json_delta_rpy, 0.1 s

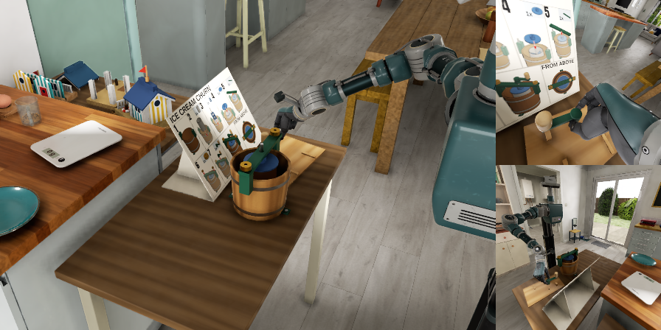R 597 -455 90, 28 19 -94, 58 -82 1, 11, tips 15 28 124, 15 63 125, 6 45 62, -10 43 56, -22 42 51. Base. Camera 136 805 890, 34 -75 -56, -91 -42 2

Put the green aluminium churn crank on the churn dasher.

{"arm": {"position": {"x": -0.5, "y": 1.4, "z": 21.9}, "rotation": {"roll": 0.0, "pitch": 0.0, "yaw": -0.4}, "grip": 0.00, "thumb": {"thumb_x": 0.0, "thumb_y": 2.1, "thumb_z": -0.5}, "index": {"index_x": 0.5, "index_y": -1.8, "index_z": -0.8}}}
